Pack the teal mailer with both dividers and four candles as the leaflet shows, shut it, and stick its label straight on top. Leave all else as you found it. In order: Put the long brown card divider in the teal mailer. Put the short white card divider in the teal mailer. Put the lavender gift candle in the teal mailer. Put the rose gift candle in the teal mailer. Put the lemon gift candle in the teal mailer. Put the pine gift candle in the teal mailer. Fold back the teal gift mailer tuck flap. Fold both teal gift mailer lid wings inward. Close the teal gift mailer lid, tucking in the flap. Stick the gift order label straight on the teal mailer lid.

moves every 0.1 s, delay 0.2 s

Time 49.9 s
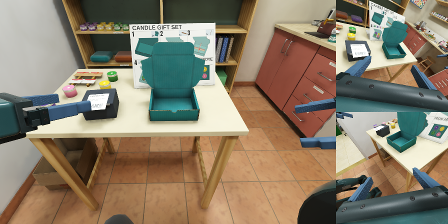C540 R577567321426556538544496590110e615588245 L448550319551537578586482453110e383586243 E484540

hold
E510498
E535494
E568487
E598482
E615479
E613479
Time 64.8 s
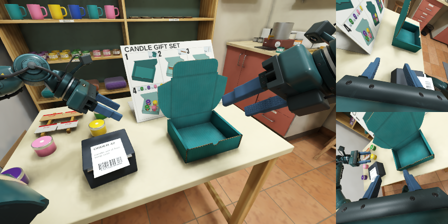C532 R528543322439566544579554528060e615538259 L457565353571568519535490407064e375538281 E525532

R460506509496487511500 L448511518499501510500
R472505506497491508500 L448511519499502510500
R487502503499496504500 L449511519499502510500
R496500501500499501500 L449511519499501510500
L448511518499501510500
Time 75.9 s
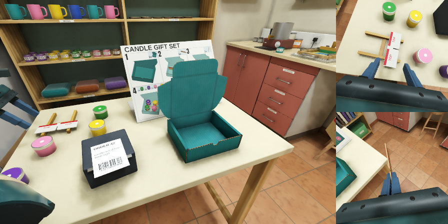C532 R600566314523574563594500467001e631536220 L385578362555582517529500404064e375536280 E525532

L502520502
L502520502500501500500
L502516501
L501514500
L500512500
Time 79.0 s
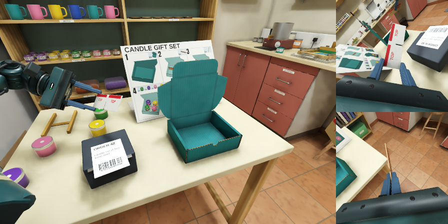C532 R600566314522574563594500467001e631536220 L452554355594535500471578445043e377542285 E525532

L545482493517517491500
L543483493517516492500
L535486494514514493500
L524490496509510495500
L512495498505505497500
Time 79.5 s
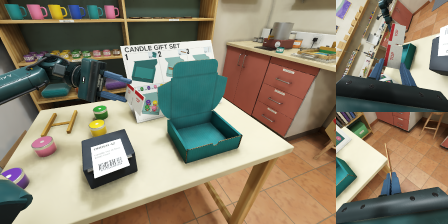C532 R600566314522574563594500467001e631536220 L476545351595523479473595483043e385545301 E525532

hold
hold
hold
B500499501
B501496505
B501492511
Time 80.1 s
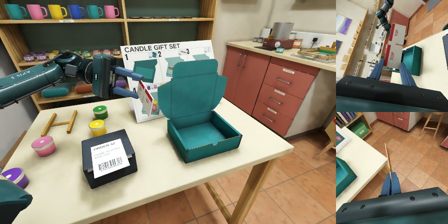C532 R600566314522574563594500467001e631536220 L481543350594521474476597491043e386545304 E525532

B502488517
B503484523
B503481528
B504477533
B505474537
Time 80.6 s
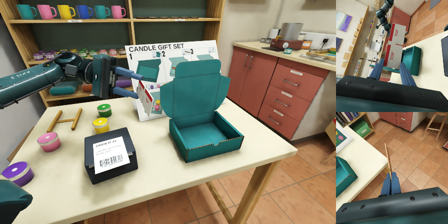C533 R600566314522574563594500467001e632536221 L480543350594521474476597491043e387545302 E525532

B506471542
B506469545
B506467548
B507466550
B507464552
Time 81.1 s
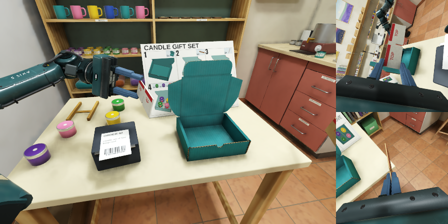C532 R600566314522574563594500467001e633536222 L480543350594521474476597491043e387545301 E525532

B507463553
B507463554
B508463554
B508464553
B507465551
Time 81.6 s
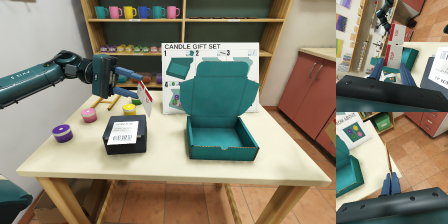C532 R600566314522574563594500467001e633536222 L480543350594521474476597491043e387545301 E525532

B506466549
B506467547
B506469544
B505473540
B505476536
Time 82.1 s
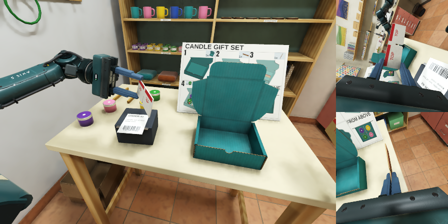C532 R600566314522574563594500467001e632536222 L480543350594521474476597491043e387545302 E525532

B504479531
B503482526
B502486520
B502489515
B501493510
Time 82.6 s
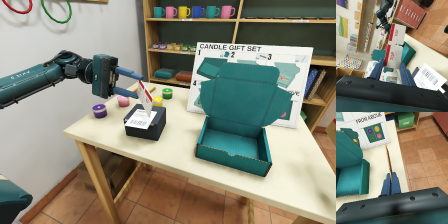C532 R600566314522574563594500467001e631536221 L480543350594521474476597491043e386545303 E525532

hold
hold
hold
hold
hold
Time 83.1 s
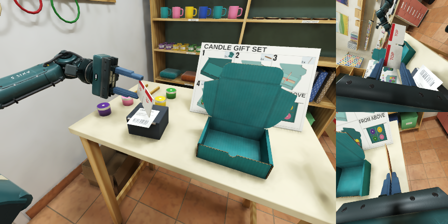C532 R600566314522574563594500467001e631536220 L480543350594521474476597491043e386545304 E525532

R496500503500493500500
R491501505500486500500
R488502507500481500500
R485501508500478499500
R484501509499476499500
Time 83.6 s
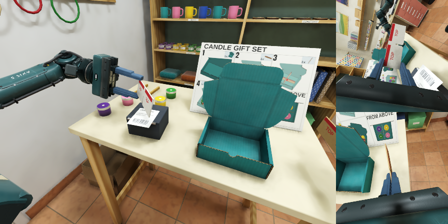C532 R596566316510574566599500485001e631538218 L480543350594521474476597491043e386545304 E525532

R483501509499476500500
R482502510500476500500
R479502511500476499500
R476503513500476499500
R474503515500476500500e496499523
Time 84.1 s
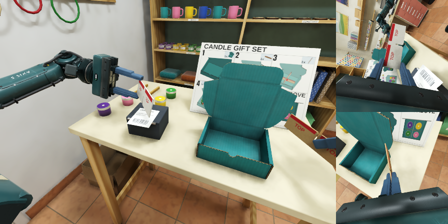C532 R586568321481575563595499530001e631539222 L480543350594521474476597491043e386545304 E525532

R471504517499476500500
R468504519499476499500
R465505520500476499500
R464504521500476500500
R464505521500477500500
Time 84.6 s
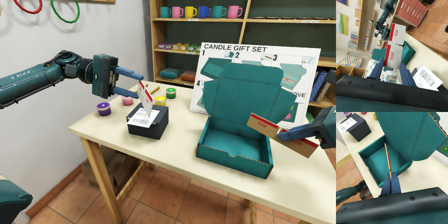C532 R567570332453576544568500573001e626541240 L480543350594521474476597491043e386545304 E525532

R466505520500478499500
R474504515500483499500
R482502511500488500500
R491501505500494500500
hold
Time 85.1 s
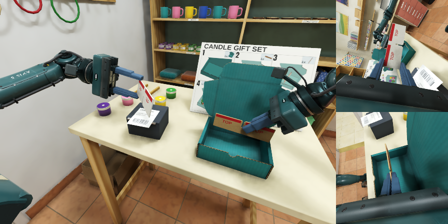C532 R553572341441577526541501591001e615543259 L480543350594521474476597491043e386545304 E525532

hold
hold
R503510503500500498500 L505510491
R504520505499500496500 L512519485500499500500
R503527503499500497500 L518521500
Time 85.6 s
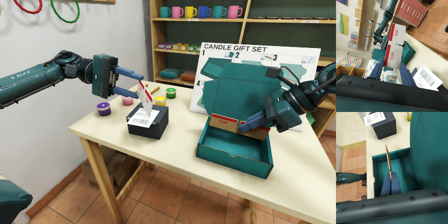C532 R553574341442578526541500591001e615544260 L481544349594521474476597491043e386545303 E525532

R501529501 L521519519500499501500
R501526501 L518514524
R500519500 L512507520
R500513499 L505502511
R500510500
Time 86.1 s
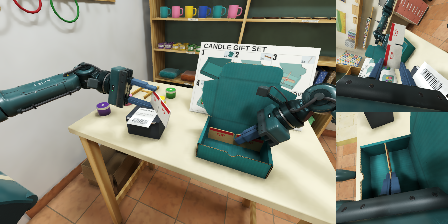C533 R554587342444579525541500591001e614550260 L490553355594521475476597490043e392548311 E525532

R500506500 L500500501
R500502500500500500520
hold
hold
hold
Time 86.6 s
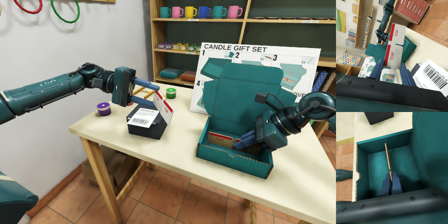C532 R554590342445579525541500591014e614551260 L491553356594521475476597490043e392548311 E525532

R500497500
R500486500
R499473500500501500538
R495464499499502500500e500479502
R490460497499504501500e498476503
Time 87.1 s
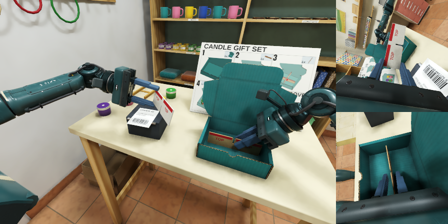C532 R554584342445579525541500591026e614548260 L491553356594521475476597490043e392548311 E525532

R481459495498509503500 Le500497501
R473460494497513504500
R467462493497515505500
R463467492496516505500
R461468492496518506500
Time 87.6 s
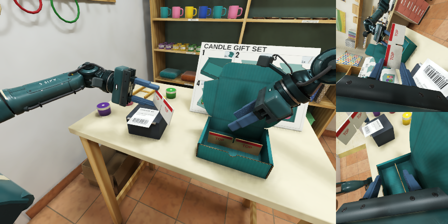C532 R542562340446577533558506581059e613535261 L491552356595521475476597490043e392547311 E525532

R461470491496519506500
R460471491496519506500
R460472491496519506500
R460478491496519506500
R463485491496518506500
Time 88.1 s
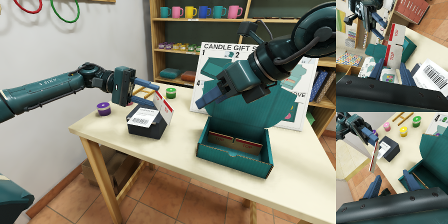C532 R520545336452575546581518556059e604518265 L491553356594521475476597490043e392547311 E525532

R472494494497514505500
R482501496498509503500
R492503498498504502500
hold
R500500500500500500500
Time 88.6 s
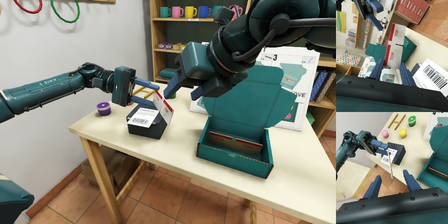C532 R507541333458574553590526535059e595509268 L491553356594521475476597490043e392547311 E525532

hold
R499501501500500500468
R494508506
R489515511499500500500
R488517514
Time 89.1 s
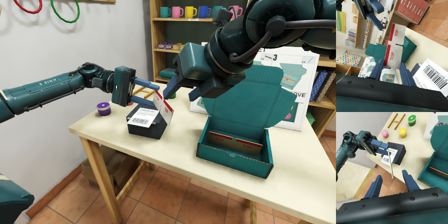C532 R506543334458574553590526535046e593510269 L491552356594521475476597490043e392547311 E525532

R489516513499501501500
R490515511
R492513510
R494511508
R494510506
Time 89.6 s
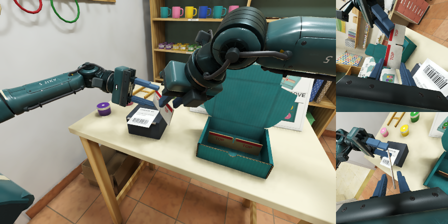C532 R500551341458575552590527534027e587513274 L491553356595521475476597490043e392547311 E525532

R497506504
R499502502500500500472
R500500500
hold
hold
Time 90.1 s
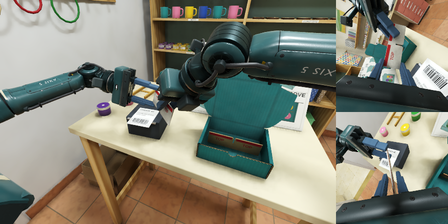C532 R499554342458575552590527534013e586515276 L491552356595521475476597490043e392547311 E525532

hold
hold
L500500500500500500517
hold
hold
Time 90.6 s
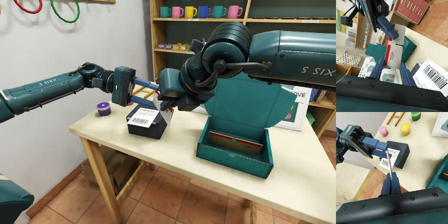C532 R499554342458575552590527534002e586515276 L491552356595521475476597491045e392547311 E525532

hold
L498499501
L488498509
L477497517499499500516
L474498519494492498500
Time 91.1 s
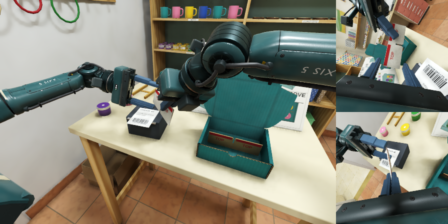C532 R499554342458575552590527534001e586515276 L489552358595521475476597491060e392547311 E525532

R503501500500501499500 L477499519489485497500
R516505499500507497500 L481501516487482496500
R532511499500514495500 L485503514486480495500
R545515498500520493500 L486504513485479495500
R552517497500523492500 L486504512485479496500
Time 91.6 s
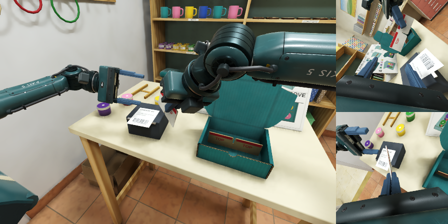C532 R506557342467576556594523524001e588513274 L477552368599512498488593466076e386547303 E525532

R555518497500524491500e509486486 L485504512485479496500
R556518497500525491500e506487489 L485504512485479495500
R555517496500525491500e504491492 L484505512485479495500
R553516495500523491500e503495494 L484505512485479495500
R543513496500519493500 L484505512485479495500
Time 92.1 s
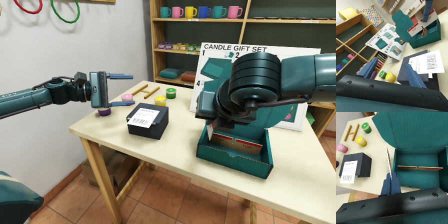C532 R536566340507578562597508479001e593507267 L470555375594509534514579440076e379544292 E525532

R529509497500513495500 L484505512485479496500
R515505498500507497500 L483505512485479496500
L483505511486480495500
L486503508488483495500
L489502506491486496500
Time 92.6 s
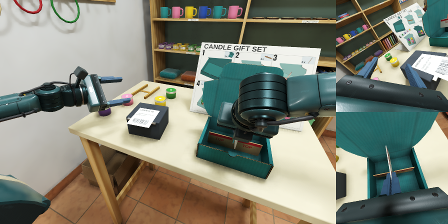C532 R550570338526576559591500459001e594506266 L461558381575517564546557432076e377539285 E525532

L490502506492488497500
L489503506491487497500
L487505507489485497500
L485505508487483497500e517454506
L484506508486482496500e523450507
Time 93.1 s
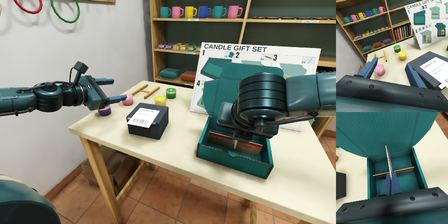C532 R550570338526576559591500459001e594506266 L454560385557526578567541438076e379524285 E525532

L484507507485480495500e529451509
L483507508485479495500
L482506508485479496500
L482506507485480496500
L484506506486481496500
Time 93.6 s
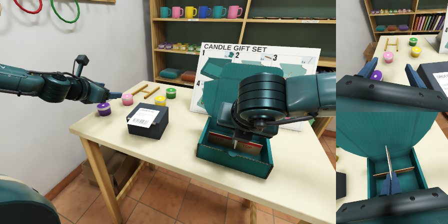C532 R550570338526576559591500459001e594506266 L445564390529547584589518459076e396498290 E525532

L488504505489485497500
L491503503492489498500
L492503502494491499500e524488505
L492503502494491499500e514495504
L492503502493491498500e506499504
